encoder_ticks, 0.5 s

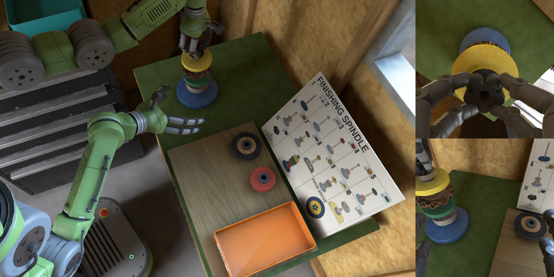R joints -31 -47 76 89 133 75 -85, 538 -40 240, 87 6 -50, 7 -100 1, 126, tips 18 -74 147, 18 74 147, -18 74 147, -18 -74 147. L joints -8 74 -8 45 121 146 151, 703 111 244, 0 0 -100, -93 -37 0, 29, tips 19 22 146, 18 -23 146, -18 -13 144, -18 13 144. Torso joints 743. Base. Camera 283 -482 1073, 28 34 -90, 80 -60 2
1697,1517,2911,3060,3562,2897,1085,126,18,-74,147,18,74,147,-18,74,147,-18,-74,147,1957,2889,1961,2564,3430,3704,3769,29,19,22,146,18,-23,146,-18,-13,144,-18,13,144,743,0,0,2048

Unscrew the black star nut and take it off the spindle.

1698,1517,2911,3060,3562,2896,1085,126,18,-74,147,18,74,147,-18,74,147,-18,-74,147,1957,2893,1958,2562,3432,3703,3861,33,19,25,147,18,-25,147,-18,-16,145,-18,16,144,743,0,0,2048
